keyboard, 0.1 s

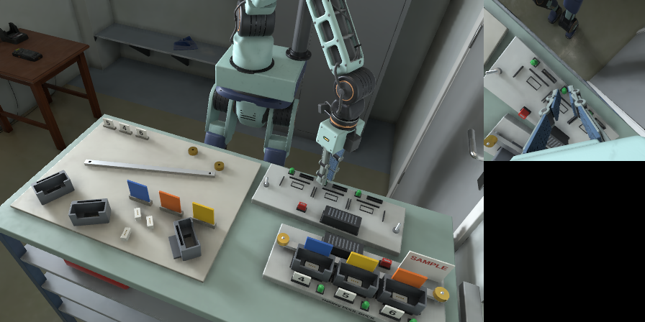R 260 681 656, 0 100 0, 80 0 59, 21. Base. Camera 1616, 3 70 72, 100 -5 0

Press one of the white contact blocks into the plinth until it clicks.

> a6 r18 s2
